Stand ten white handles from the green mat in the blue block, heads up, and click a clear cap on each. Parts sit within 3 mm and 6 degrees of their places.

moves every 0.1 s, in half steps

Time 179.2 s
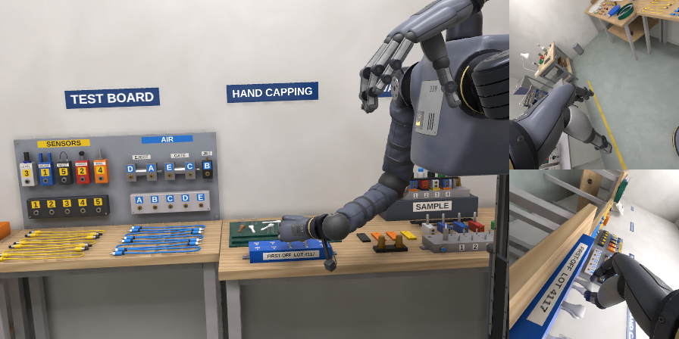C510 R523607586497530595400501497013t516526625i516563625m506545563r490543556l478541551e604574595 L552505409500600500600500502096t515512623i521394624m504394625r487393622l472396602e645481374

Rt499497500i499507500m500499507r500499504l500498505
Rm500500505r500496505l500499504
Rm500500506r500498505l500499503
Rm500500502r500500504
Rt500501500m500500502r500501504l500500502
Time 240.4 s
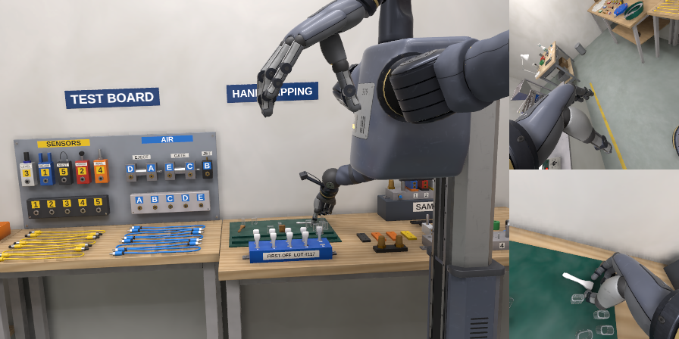C510 R554622673470595507523500597014t515526624i515567625m507544574r490540566l478539560e620552594 L518505406500600500600500504096t515512623i521394624m504394625r487393622l472396602e611481374

R500506500
hold
hold
Rt500503500i500497500
Rt500504500i500496500
Ri500496500
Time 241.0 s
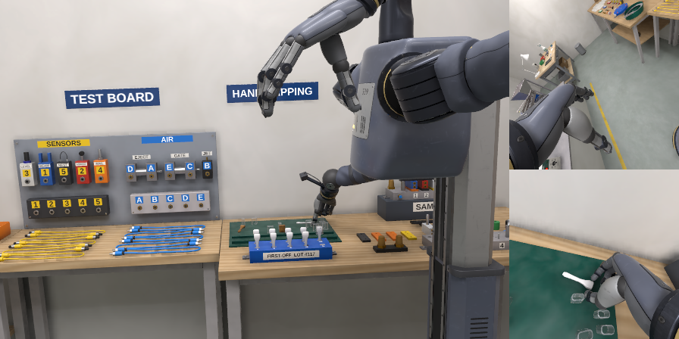C510 R554622673469595507523500597011t515528625i515565625m507544574r490540566l478539560e620552594 L518505406500600500600500504096t515512623i521394624m504394625r487393622l472396602e611481374

Rt500505500i501496500
Rt500505500i501496500
Rt500506500i501496500
Rt500507499i500496500
Rt500508499i500496500
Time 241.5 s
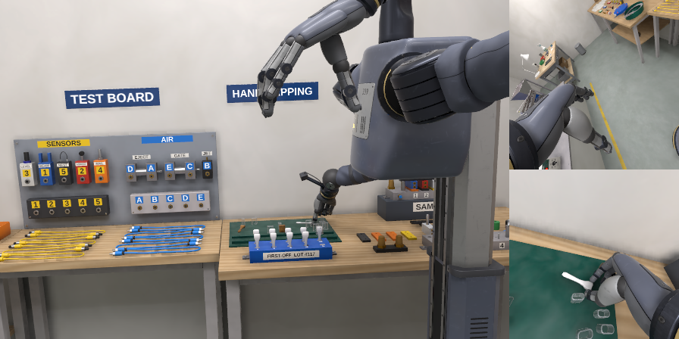C510 R554622673469595507523500597008t515529625i516560626m507544574r490540566l478539560e620552594 L518505406500600500600500504096t515512623i521394624m504394625r487393622l472396602e611481374

Rt500506498i500497499
Rt501511497i501494498m500500498r500500498l500500498
Rt501515496i502490496m500500497r500500497l501500497
Rt501515496i502490496
R502502501i502490497m500500497r500500497l501501497
